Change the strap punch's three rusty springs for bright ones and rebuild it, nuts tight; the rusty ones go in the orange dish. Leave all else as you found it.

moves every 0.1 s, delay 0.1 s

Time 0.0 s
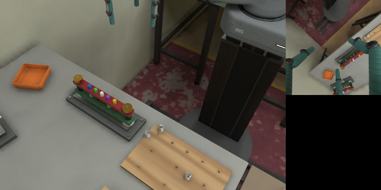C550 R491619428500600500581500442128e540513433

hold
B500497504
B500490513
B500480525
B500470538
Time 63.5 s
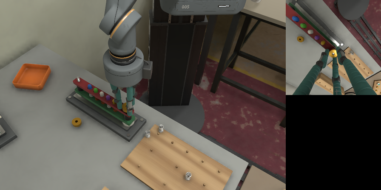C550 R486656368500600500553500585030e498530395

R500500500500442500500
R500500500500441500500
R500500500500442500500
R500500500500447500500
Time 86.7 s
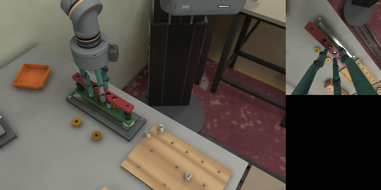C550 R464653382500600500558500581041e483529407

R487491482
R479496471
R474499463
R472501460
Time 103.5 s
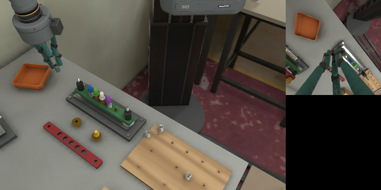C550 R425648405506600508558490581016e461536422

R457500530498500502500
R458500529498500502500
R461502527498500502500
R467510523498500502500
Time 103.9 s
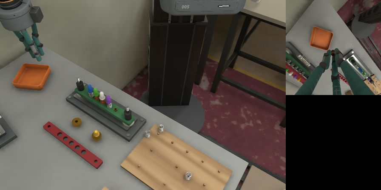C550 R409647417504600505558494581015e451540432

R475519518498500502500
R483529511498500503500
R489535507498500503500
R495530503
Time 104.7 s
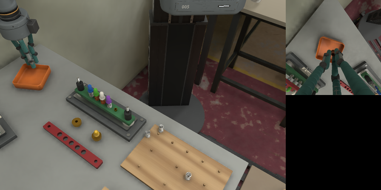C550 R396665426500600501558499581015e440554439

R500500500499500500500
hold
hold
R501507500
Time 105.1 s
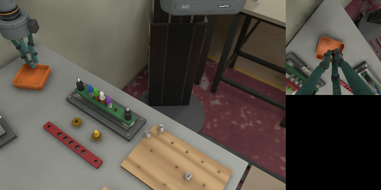C550 R396665426500600500558500581015e440554439

R502514500
R501519500
R500520500
R500518500
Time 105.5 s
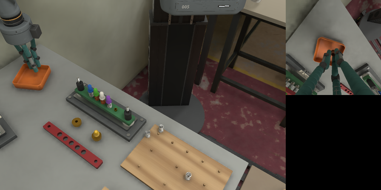C550 R396671426501600500558500581015e438557438

R500514500
R500509500
R500504500500500500510
R500501500500500500509
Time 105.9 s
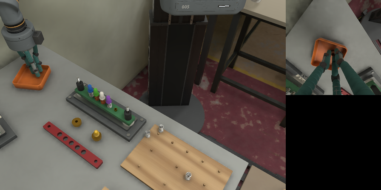C550 R396677426500600500558500581015e437561438

hold
hold
hold
hold
R500492500
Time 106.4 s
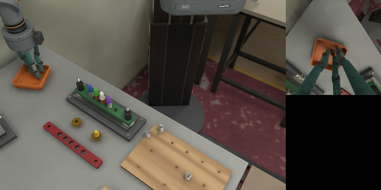C550 R396677426500600500558500581025e437562438

R500483500
R502471499
R504461498500500500506
R509456494
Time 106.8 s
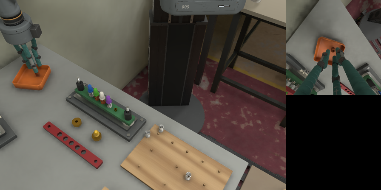C550 R397667426500600499558500581025e439556438

R516457490
R525469484
R532482479
R538492474
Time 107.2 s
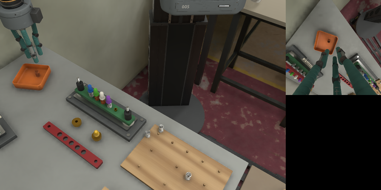C550 R405651420499600499558501581031e448542437

R542498472
R544500472
R544500472
R544500472501500499500
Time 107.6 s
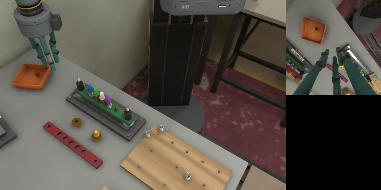C550 R423650408499600499558501581031e459534429

R545501471
R544500471e524492481
R544500471
R544500472
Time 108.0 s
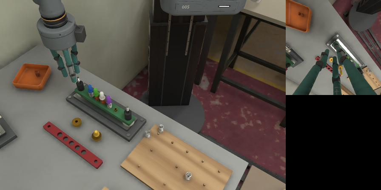C550 R443650395500600500558500581031e470530419

R544500471
R544500471
R544500471
R544500472
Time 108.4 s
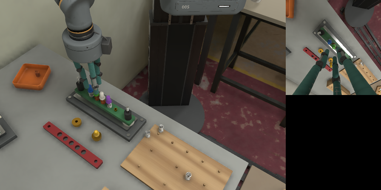C550 R462650383500600500558500581031e482528410

R544500472
R545500471500500500500
R544500471
R543500472
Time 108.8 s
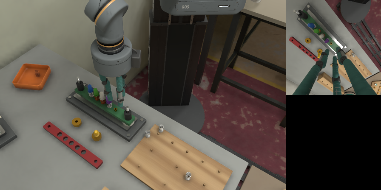C550 R479650372500600500558500581031e495527400

R540502473
R533509478
R526518483
R518529489
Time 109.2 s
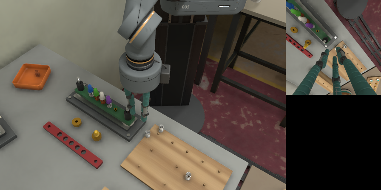C550 R497652360500600500559500581031e507529392

R511535492
R505530496
R501520499
R500509500
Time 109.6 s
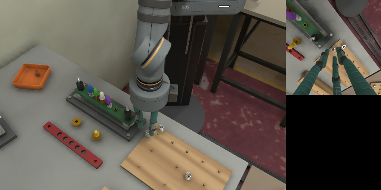C550 R503666356500600501558499581031e509538381

hold
hold
hold
hold
R499505500
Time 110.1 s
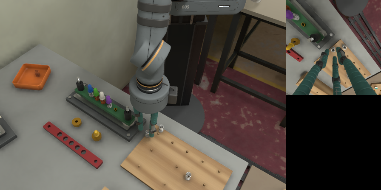C550 R503668356500600500558500581031e509540380

R499511501
R500513500
R500512500
R500510500
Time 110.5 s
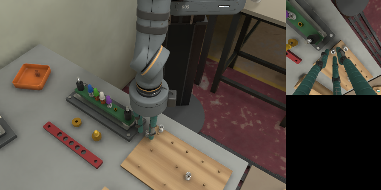C550 R502672357500600500558500581031e508543378

R500508500
R500506500
R500503500
R500501500
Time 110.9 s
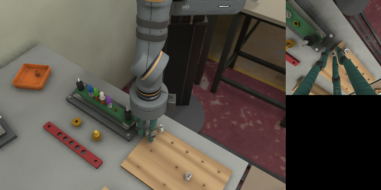C550 R502675357500600500558500581031e508546376

R500500500500500500481
hold
hold
hold
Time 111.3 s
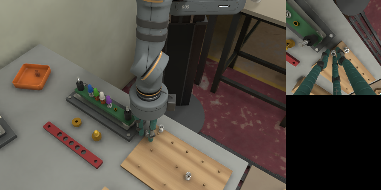C550 R502675357500600500558500581023e508546376

hold
hold
hold
R500500500500500500496
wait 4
R500493500
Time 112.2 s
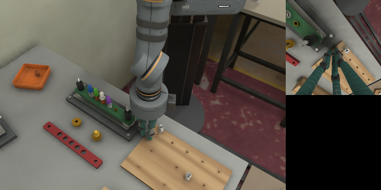C550 R502675357500600500558500581015e508546376

R500485500
R500473501501500499500
R499464501502500498500
R494458502504500497500
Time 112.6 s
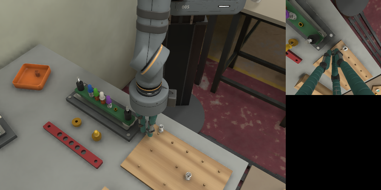C550 R502669357500600500558500581015e508541380

R489456504505500497500
R482464509505500497500
R474474513505500497500
R466486517505500496500
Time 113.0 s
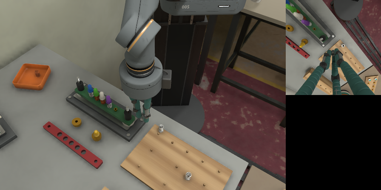C550 R499653358504600505558494581015e506531389

R460495520505500496500
R459500521504500497500
R463503520504500497500
R473507516504500498500
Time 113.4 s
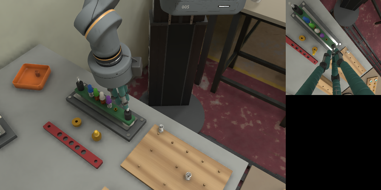C550 R482647367510599513557484580015e494532394

R484512510502500499500
R494517506501500500500
R500520504
R502519503
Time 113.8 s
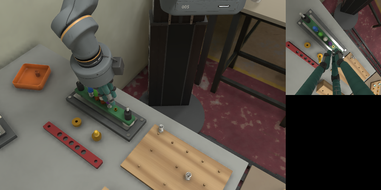C550 R474652372513598517557479580015e486537394

R502515502
R501508502
hold
hold
